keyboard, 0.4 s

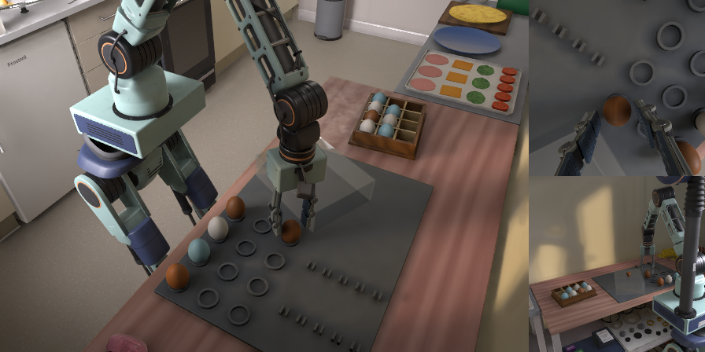R 58 652 579, -1 100 0, -93 -1 -37, 52. Base. Camera 720, 0 67 74, 100 0 0

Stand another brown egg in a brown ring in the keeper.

> f2 x16
